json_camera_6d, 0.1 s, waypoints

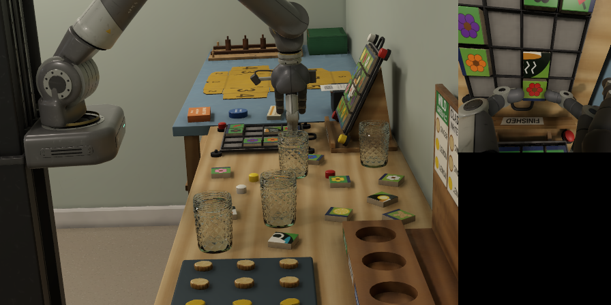R 166 -65 1997, 6 94 34, 5 -35 94, 35, tips 0 -31 159, 30 124 157, 0 28 161, -30 123 159. Base. Camera 563, -6 -95 -30
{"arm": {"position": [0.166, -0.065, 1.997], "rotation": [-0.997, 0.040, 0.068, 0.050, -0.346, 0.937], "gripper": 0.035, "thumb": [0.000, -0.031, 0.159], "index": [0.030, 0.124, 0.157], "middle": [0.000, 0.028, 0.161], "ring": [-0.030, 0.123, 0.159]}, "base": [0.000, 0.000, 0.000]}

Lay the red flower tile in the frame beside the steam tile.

{"arm": {"position": [0.165, -0.066, 1.997], "rotation": [-0.997, 0.037, 0.065, 0.049, -0.346, 0.937], "gripper": 0.021, "thumb": [0.000, -0.030, 0.158], "index": [0.030, 0.124, 0.158], "middle": [0.000, 0.026, 0.160], "ring": [-0.030, 0.123, 0.158]}, "base": [0.000, 0.000, 0.000]}
